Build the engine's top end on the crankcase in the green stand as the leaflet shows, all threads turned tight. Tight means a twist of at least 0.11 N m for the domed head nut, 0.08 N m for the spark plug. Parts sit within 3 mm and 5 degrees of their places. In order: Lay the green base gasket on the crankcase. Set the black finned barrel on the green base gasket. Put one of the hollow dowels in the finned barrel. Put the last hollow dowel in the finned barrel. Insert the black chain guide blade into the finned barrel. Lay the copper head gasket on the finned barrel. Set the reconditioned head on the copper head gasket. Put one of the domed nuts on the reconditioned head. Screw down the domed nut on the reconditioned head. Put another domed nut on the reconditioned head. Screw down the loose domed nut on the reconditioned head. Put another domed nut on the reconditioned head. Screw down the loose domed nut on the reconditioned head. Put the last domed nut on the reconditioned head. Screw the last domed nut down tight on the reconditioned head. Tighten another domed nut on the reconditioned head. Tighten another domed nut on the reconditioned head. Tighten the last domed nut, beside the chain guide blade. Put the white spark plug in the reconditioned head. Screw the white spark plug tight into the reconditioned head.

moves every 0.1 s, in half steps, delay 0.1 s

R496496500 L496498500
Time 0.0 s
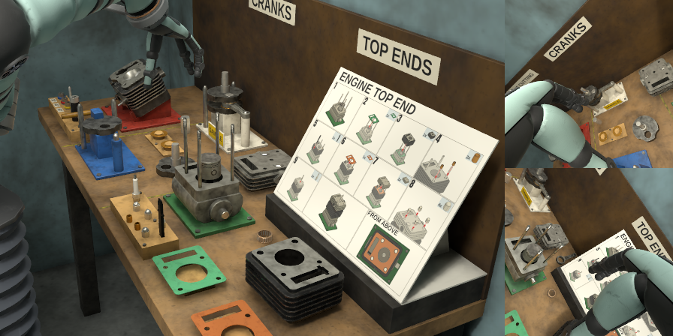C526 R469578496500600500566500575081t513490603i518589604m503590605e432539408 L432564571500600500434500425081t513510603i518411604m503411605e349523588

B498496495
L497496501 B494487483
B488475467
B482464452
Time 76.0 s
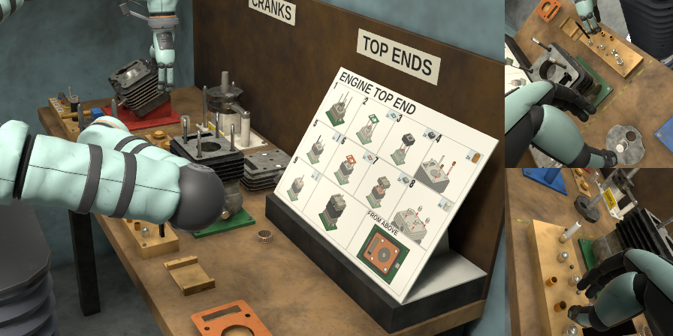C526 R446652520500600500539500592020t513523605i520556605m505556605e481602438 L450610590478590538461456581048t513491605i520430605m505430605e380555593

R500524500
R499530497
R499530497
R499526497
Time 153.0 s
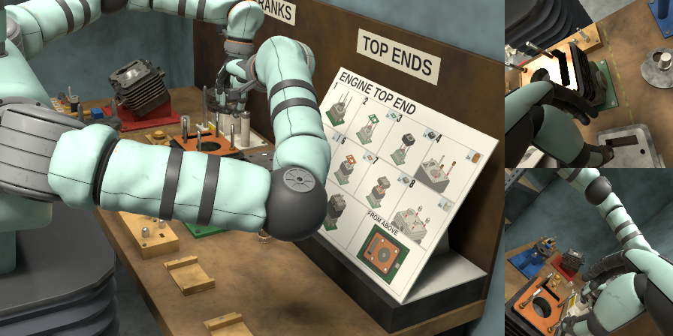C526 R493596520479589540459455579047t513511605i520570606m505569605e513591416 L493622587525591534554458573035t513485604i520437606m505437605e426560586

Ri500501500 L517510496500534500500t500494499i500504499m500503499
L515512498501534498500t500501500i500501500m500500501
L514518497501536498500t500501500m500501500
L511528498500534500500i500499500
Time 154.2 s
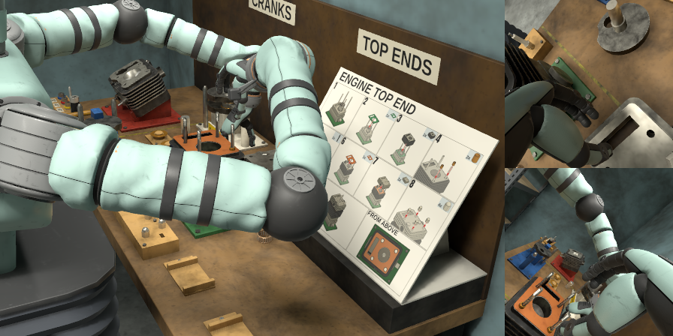C526 R493596520479589540459455579053t513507605i520572606m505572605e513591416 L499650586537591519581458540030t513482604i520439605m505440605e435576581

hold
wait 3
R499498502
hold
hold
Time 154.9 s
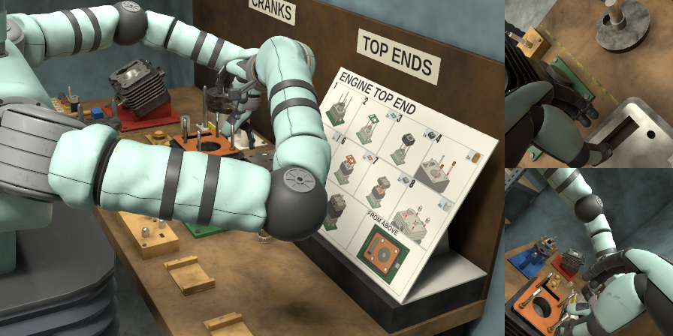C526 R493596520479589540459455579053t513507605i520572606m505572605e513592417 L499651586537591519581458540030t513482604i520439605m505439605e435576581

hold
L496516500
R498496499 L494536498
L494548498499502497500
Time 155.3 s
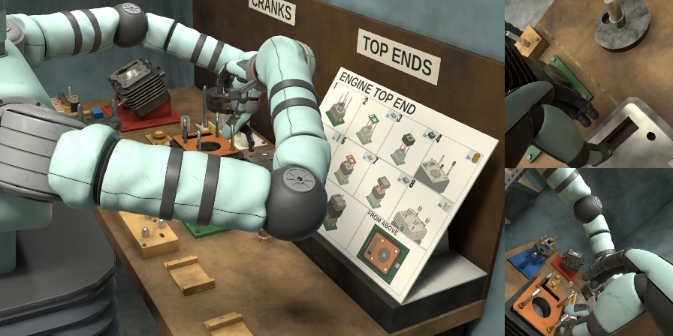C526 R493596520479589540459455579053t513507605i520572606m505572605e513591417 L498654586537591519581458541030t513482604i520439605m505440605e435577581

L494552498
L495542497
L497530498
L497524498
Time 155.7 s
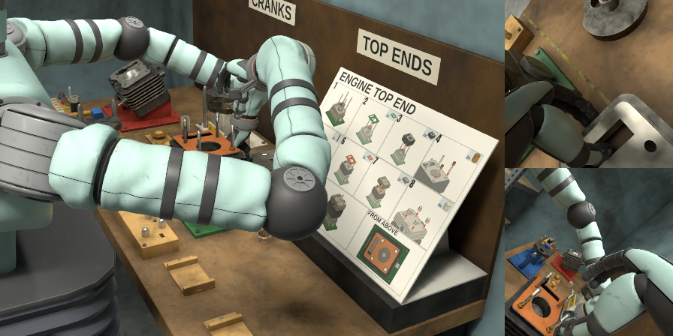C526 R493596521479589540459455579053t513507605i520572606m505572605e513591417 L498664586538590518581457540030t513482604i520439605m505440605e435584580

L497520498
L497510498
hold
Li500503501m500504501
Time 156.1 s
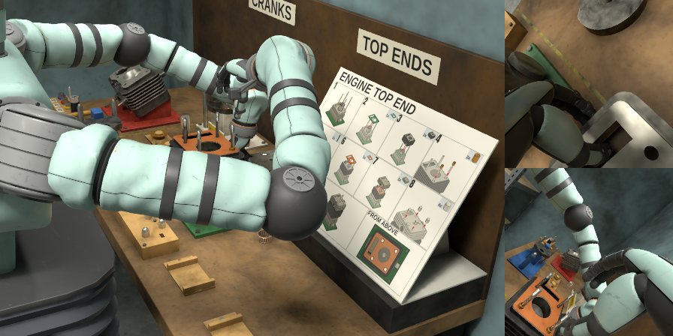C526 R493596520479589540459455579053t513507605i520572606m505572605e513591417 L497668586539590518581457540029t513483604i520441605m505440605e436587579

hold
Li500503500m500504500
Li500504500m500505500
Lt500496500i500501500m500502499
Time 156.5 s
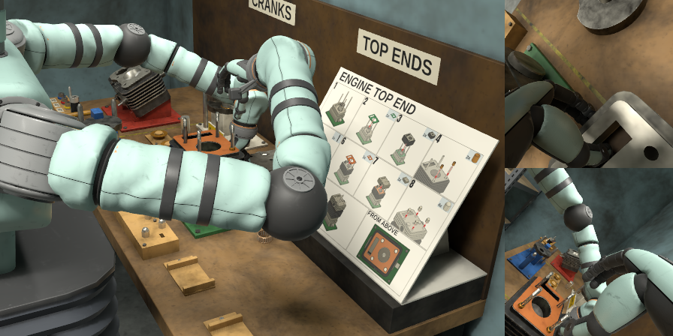C526 R493596521479589540459455579053t513507605i520572606m505572605e513592417 L497668586538590518581457540025t513483604i520445605m505445605e436587579

Lt502481496i499507498m500508497
Lt503468488i498513495m499513493
Lt504465484i498518493m499517491
Lt503470486i498518492
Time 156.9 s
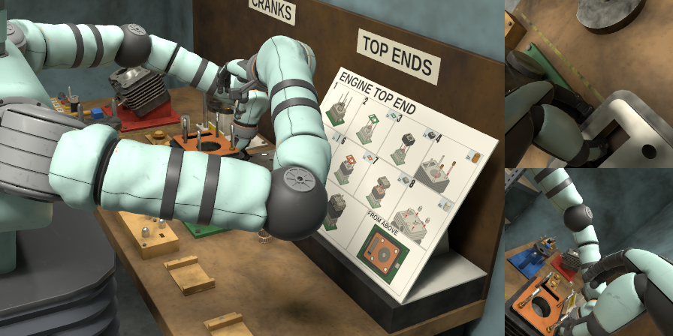C526 R493596521479589540459455579053t513507605i520572606m505572605e513591417 L498669586538591518581458540016t513475602i519447605m505446605e436587578

Lt503472488i497520492m499519491
hold
Li498519492
L499492497501500498500
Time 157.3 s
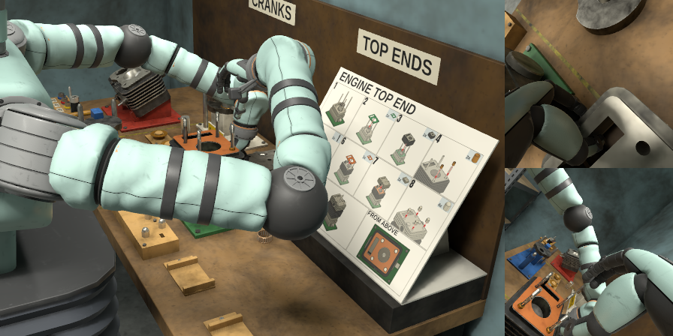C526 R493596521479589540459455579053t513507605i520572606m505572605e513591417 L497669586537591518582458540010t512471602i515449604m503449604e436588578

hold
hold
hold
hold
